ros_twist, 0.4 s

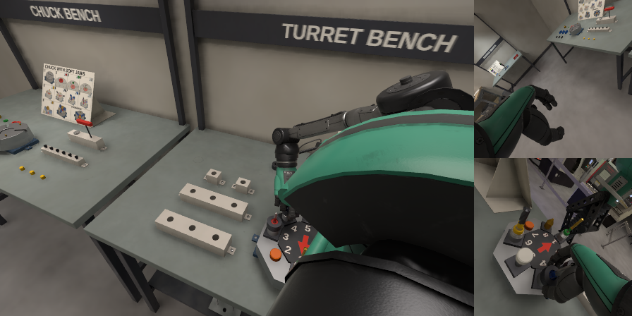R 216 -529 120, -1 -3 -100, -64 77 -2, 38, tips 14 17 125, 24 69 126, 6 71 125, -10 40 66, -21 39 59. L 455 406 448, -1 0 -100, -100 -1 1, 43, tips 15 -17 125, 24 -76 125, 6 -76 125, -10 -41 66, -22 -39 59. Base. Head -51 38. Camera 56 -67 678, 49 -61 -62, -78 -63 0

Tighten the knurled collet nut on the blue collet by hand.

right_twist: {linear: {x: 0.002, y: 0.003, z: 0.000}, angular: {x: -0.01, y: -0.01, z: -1.82}}
right_gripper: {position: 0.019}
right_thumb: {thumb_x: 0.003, thumb_y: 0.041, thumb_z: -0.010}
right_index: {index_x: -0.002, index_y: -0.017, index_z: -0.007}
right_middle: {middle_x: 0.000, middle_y: -0.021, middle_z: -0.007}
right_ring: {ring_x: 0.000, ring_y: -0.001, ring_z: -0.009}
right_little: {little_x: 0.002, little_y: 0.002, little_z: -0.010}
left_twist: {linear: {x: 0.000, y: 0.000, z: 0.000}, angular: {x: 0.00, y: 0.00, z: 0.00}}
left_gripper: {position: 0.043}
left_thumb: {thumb_x: 0.000, thumb_y: 0.000, thumb_z: 0.000}
left_index: {index_x: 0.000, index_y: 0.000, index_z: 0.000}
left_middle: {middle_x: 0.000, middle_y: 0.000, middle_z: 0.000}
left_ring: {ring_x: 0.000, ring_y: 0.000, ring_z: 0.000}
left_little: {little_x: 0.000, little_y: 0.000, little_z: 0.000}
cmd_vel: {linear: {x: 0.000, y: 0.000}, angular: {z: 0.000}}
head: {pan: 0.00, tilt: 0.00}
